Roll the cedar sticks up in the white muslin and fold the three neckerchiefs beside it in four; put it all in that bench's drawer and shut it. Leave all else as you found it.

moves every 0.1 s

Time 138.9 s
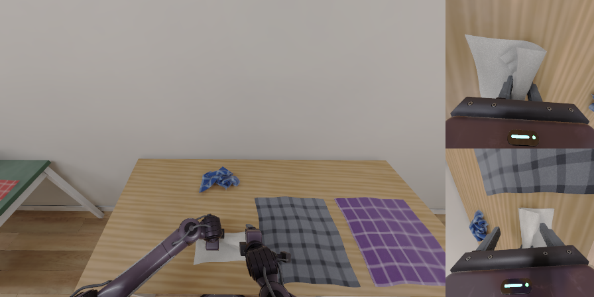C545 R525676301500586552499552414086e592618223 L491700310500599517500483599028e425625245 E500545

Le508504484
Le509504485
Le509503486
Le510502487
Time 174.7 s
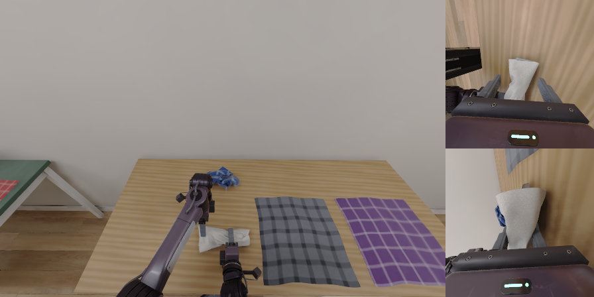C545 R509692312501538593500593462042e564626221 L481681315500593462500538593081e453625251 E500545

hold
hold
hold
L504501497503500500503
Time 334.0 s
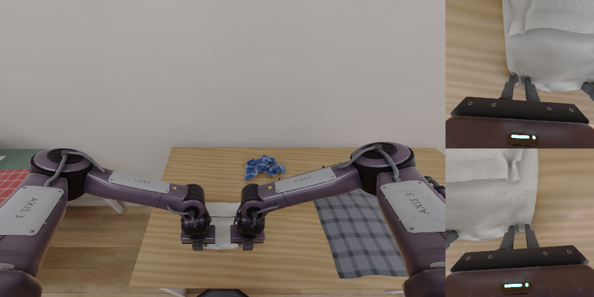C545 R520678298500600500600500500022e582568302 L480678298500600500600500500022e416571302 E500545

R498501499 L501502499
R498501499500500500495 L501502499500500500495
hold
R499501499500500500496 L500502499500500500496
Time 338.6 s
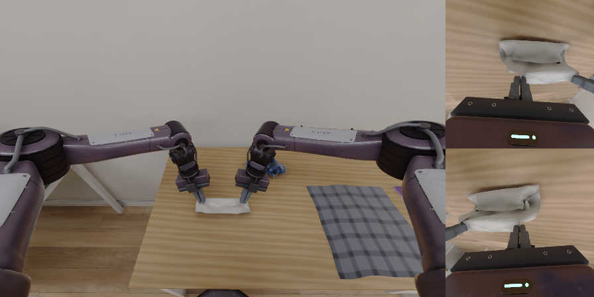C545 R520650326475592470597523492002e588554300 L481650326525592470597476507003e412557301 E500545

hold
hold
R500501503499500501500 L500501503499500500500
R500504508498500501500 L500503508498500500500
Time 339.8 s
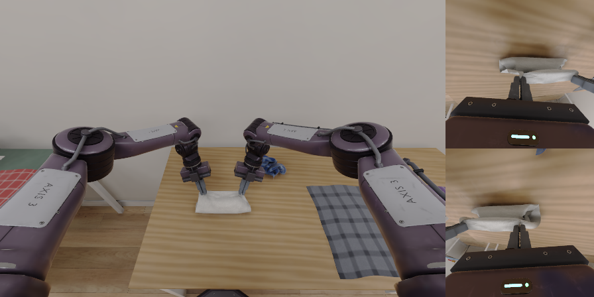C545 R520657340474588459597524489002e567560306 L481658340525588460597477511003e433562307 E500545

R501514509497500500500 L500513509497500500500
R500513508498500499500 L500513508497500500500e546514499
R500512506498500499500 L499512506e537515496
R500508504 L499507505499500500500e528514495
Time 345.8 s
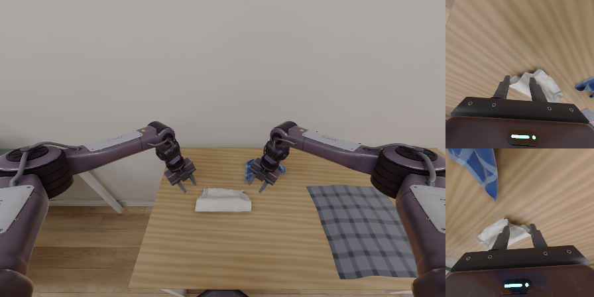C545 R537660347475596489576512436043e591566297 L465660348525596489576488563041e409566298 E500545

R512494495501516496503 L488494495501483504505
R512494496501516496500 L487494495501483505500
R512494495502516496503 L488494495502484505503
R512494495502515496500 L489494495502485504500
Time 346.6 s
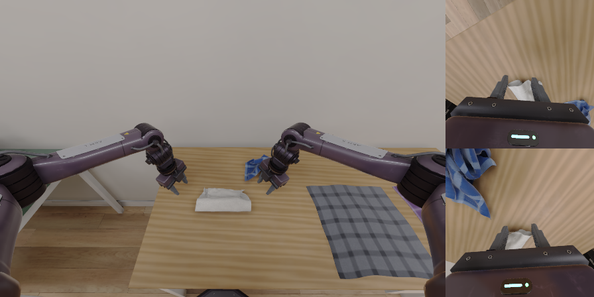C545 R544656345483599500549508413049e601566291 L457656346517598500549491586049e399566292 E500545

hold
hold
hold
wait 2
R500500500 L500499501
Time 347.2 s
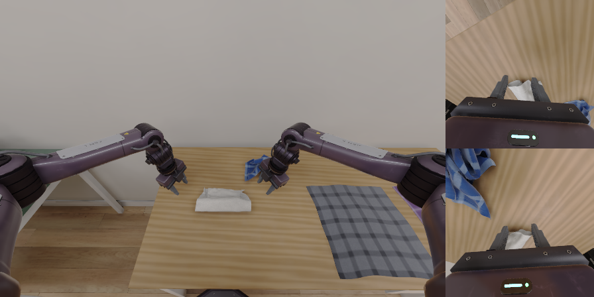C545 R544656345483599500549508413049e601566291 L457656346517598500550491586049e399566292 E500545

hold
hold
hold
R500499499 L505500497500498501503
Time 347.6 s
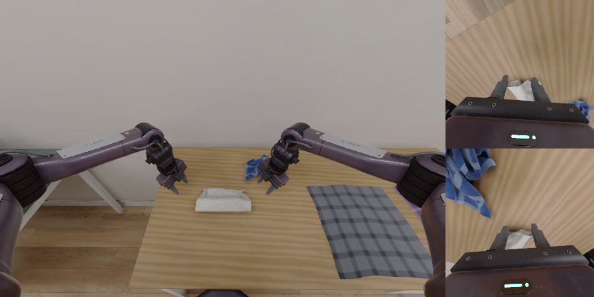C545 R544656346483599500549508413049e601566291 L457656346517599500549491587049e399565292 E500545

L511500496500495502507
L521501493499491503500
L530502491499487504514
L534502489499485505500
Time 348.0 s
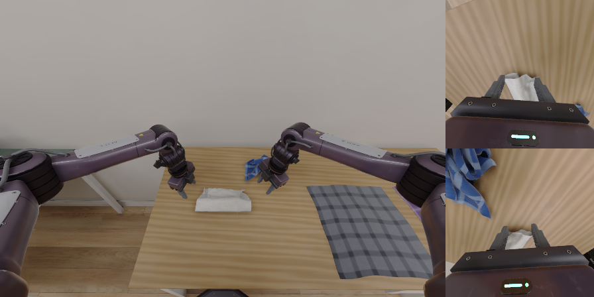C545 R544656346483599500549508413049e601566291 L468657343512599501535495594063e404567295 E500545

L537502488499484505505
L538502488499484506500e536498518
L537503488498484506505e540491519
L537504489498484505500e542494516
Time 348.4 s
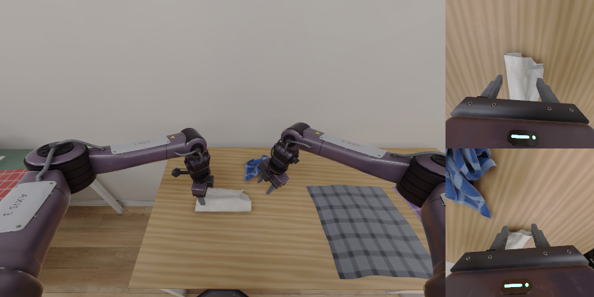C545 R544656346483599500549508413049e601566291 L484659338503600500511499599073e418567302 E500545

L536508490499487504500e543497513
L532512492500492503500e539503508
L527515495500496501500e533508504
L519513497
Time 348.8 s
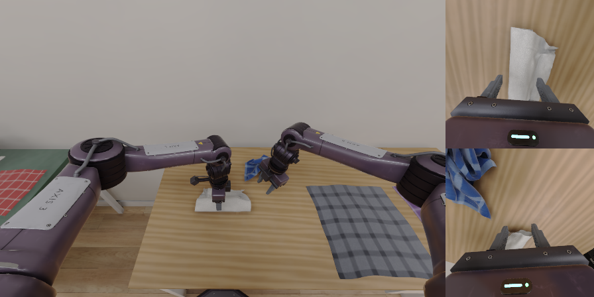C545 R544656346483598500549508413049e600566291 L498665335500600500500500600073e434568306 E500545

L512509498
L505504498
hold
hold
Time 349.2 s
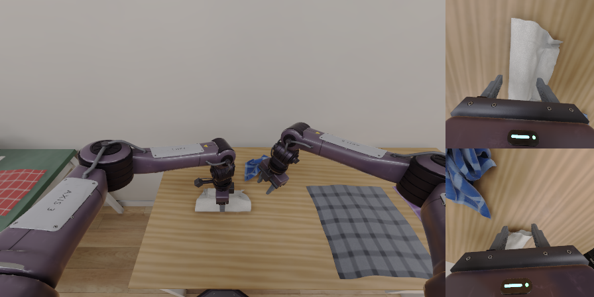C545 R544656346483598500549508413049e601566291 L500667335500600500500500600073e438570306 E500545

L500499499
hold
L499500499
L499504499
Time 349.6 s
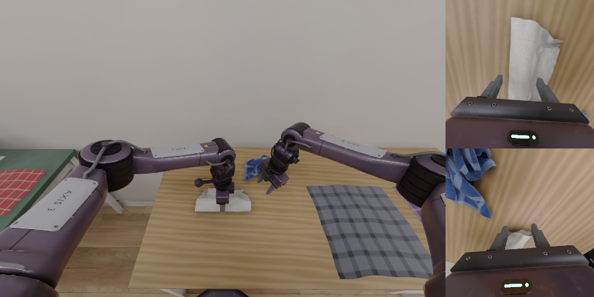C545 R544656346483598500549508413049e601566291 L500667335500600500500500600073e438570306 E500545

L499508499
L499510499
L498511499
L499512499
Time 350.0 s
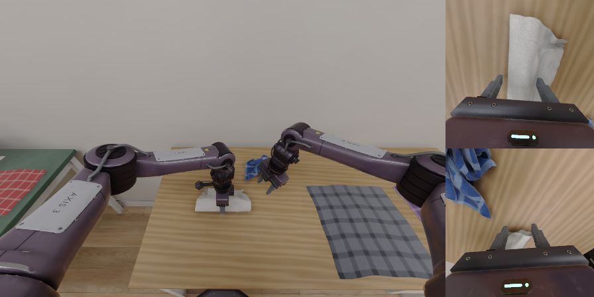C545 R544656346483598500549508413049e601566291 L500671335500600500500500600073e439572305 E500545

L499512499
L499510499
L499508500
L499505499
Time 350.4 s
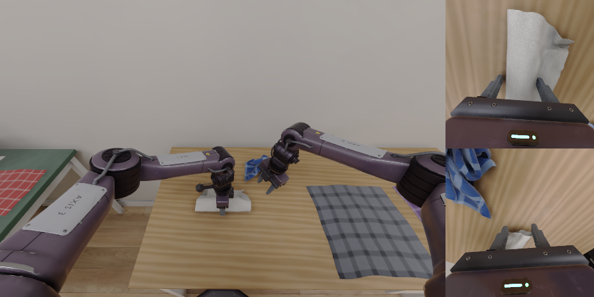C545 R544656346483598500549508413049e601566291 L500677336500600500500500600073e441575305 E500545

hold
hold
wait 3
L498499499
hold
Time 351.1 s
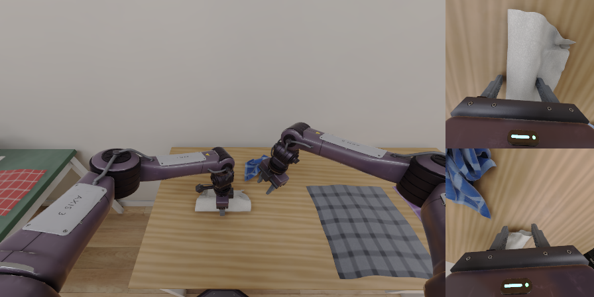C545 R544656346483598500549508413049e601566291 L500677335500600500500500600073e441575305 E500545

hold
L499499499
hold
L499499499500500500497
hold
L499499498
hold
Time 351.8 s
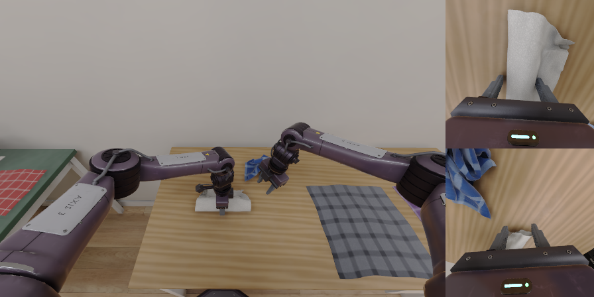C545 R544656346483598500549508413049e601566291 L500677335500600500500500600070e441575305 E500545

hold
L499500499500500500497
hold
L499499498500500500497
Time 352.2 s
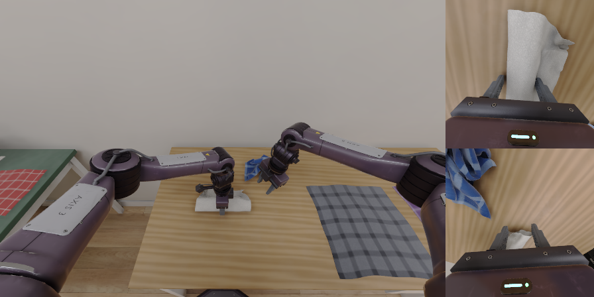C545 R544656346483598500549508413049e601566291 L500677335500600500500500600067e441575305 E500545

hold
hold
L499499499500500500497
hold
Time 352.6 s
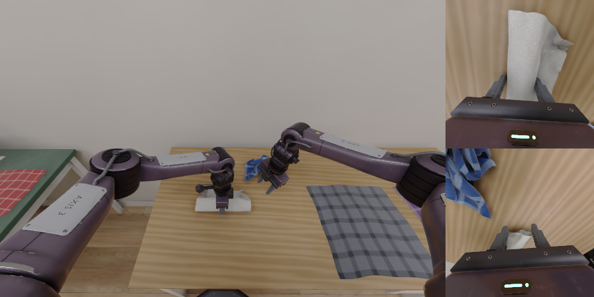C545 R544656346483598500549508413049e601566291 L500677335500600500500500600061e441575305 E500545

L500499498501500500497
hold
hold
hold
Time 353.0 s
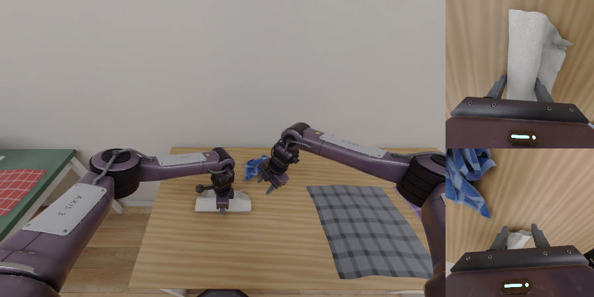C545 R544656346483598500549508413049e601566291 L500677335499600500500500600058e441575305 E500545

L499500498500500500497
hold
L499499498500500500497
hold
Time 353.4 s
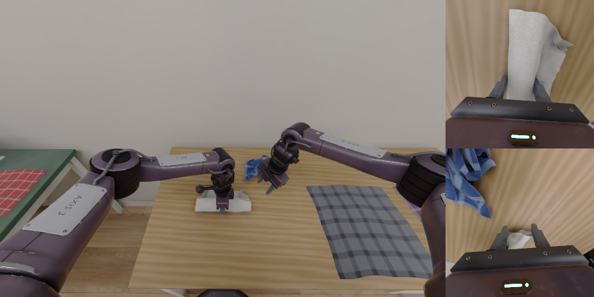C545 R544656346483598500549508413049e601566291 L500677335499600500500500600053e441575305 E500545

L499499499500500499497
hold
hold
hold
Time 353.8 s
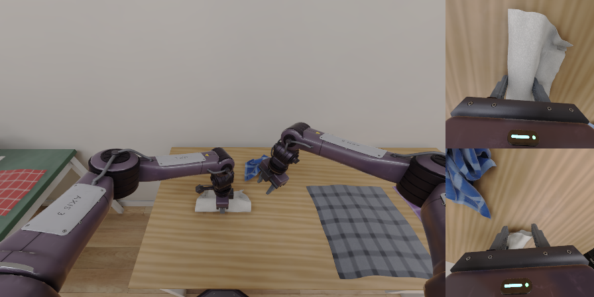C545 R544656346483598500549508413049e601566291 L500677335500600500500500600050e440575305 E500545

L498499499500500500497
hold
L499499499500500500497
hold
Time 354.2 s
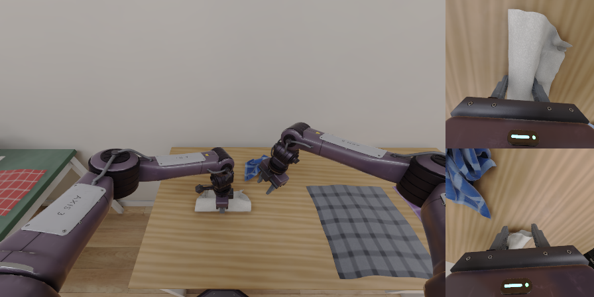C545 R544656346483598500549508413049e601566291 L500677335500600500500500600048e440575305 E500545

L499499499500500500497
hold
hold
hold
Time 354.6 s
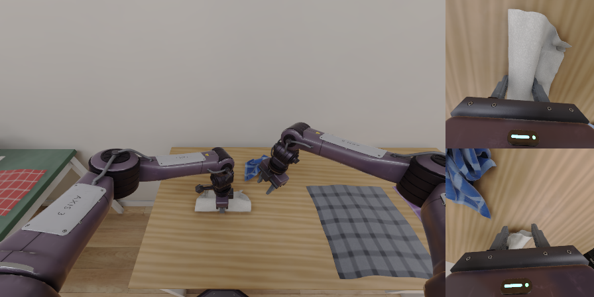C545 R544656346483598500549508413049e601566291 L500677335500600500500500600048e440575305 E500545

hold
hold
hold
hold
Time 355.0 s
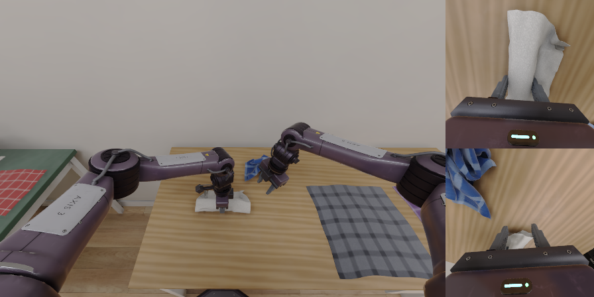C545 R544656346483598500549508413049e601566291 L500676335500600500500500600047e440575305 E500545

L499500498500500500497
L499500498
hold
hold
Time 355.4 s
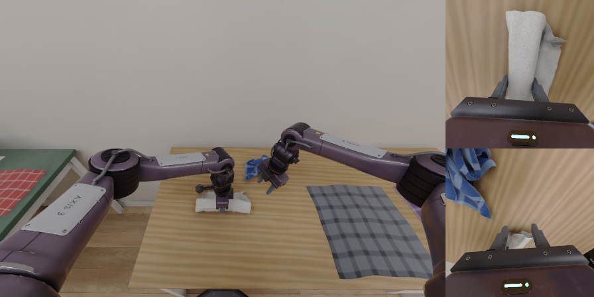C545 R544656346483598500549508413049e601566291 L500676335500600500500500600047e440575305 E500545

hold
hold
L499500498500500500497
hold
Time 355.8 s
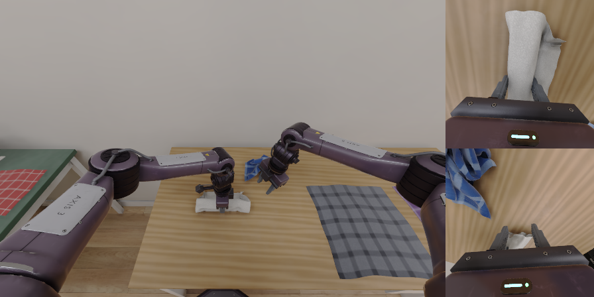C545 R544656346483598500549508413049e601566291 L500676335500600500500500600047e440575305 E500545

hold
hold
hold
hold
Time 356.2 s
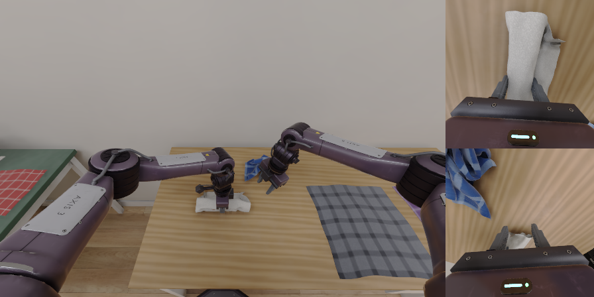C545 R544656346483598500549508413049e601566291 L500676335500600501500499600047e440575305 E500545

hold
hold
hold
L499500499499500500497
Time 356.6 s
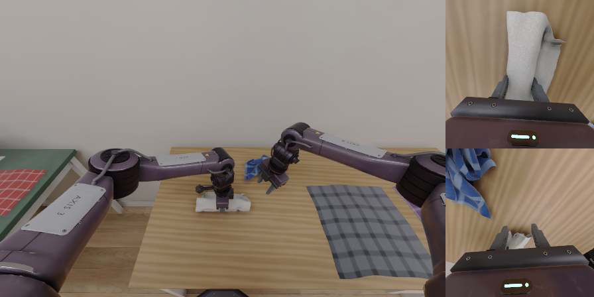C545 R544656346483598500549508413049e601566291 L500676335500600500500500600046e440575305 E500545

hold
L499500499500500500500
hold
hold
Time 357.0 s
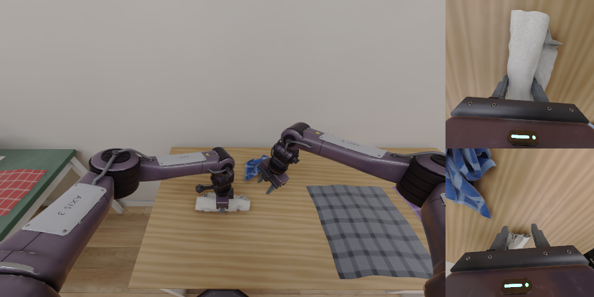C545 R544656346483598500549508413049e601566291 L500676335500600500500500600046e440575305 E500545

hold
hold
hold
hold
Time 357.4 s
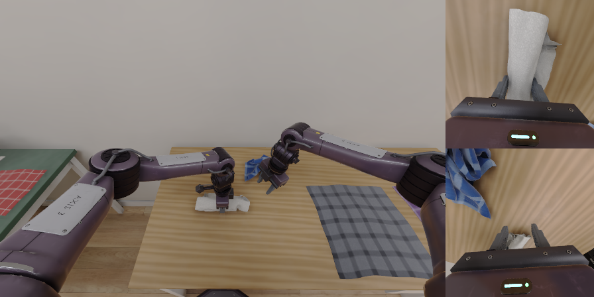C545 R544656346483598500549508413049e601566291 L500676335500600500500500600046e440575305 E500545

hold
hold
hold
hold
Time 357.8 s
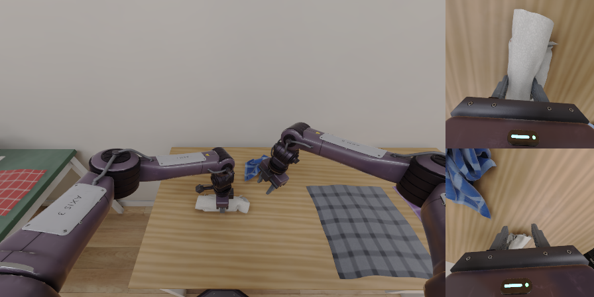C545 R544656346483598500549508413049e601566291 L500676335500600500500500600046e440575305 E500545

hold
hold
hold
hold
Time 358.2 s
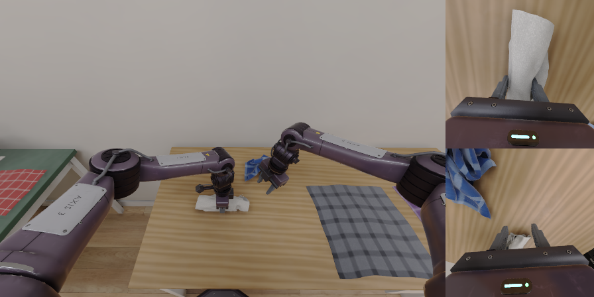C545 R544656346483598500549508413049e601566291 L500676335500600500500500600046e441575305 E500545

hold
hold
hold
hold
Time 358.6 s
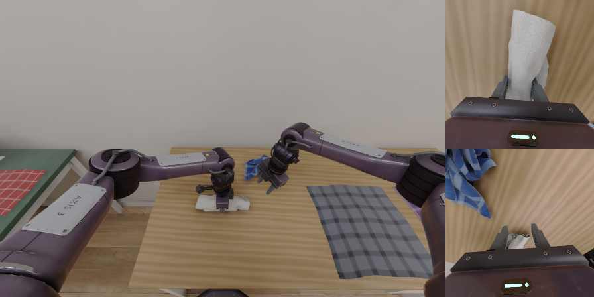C545 R544656346483598500549508413049e601566291 L500676335500600500500500600046e440575305 E500545

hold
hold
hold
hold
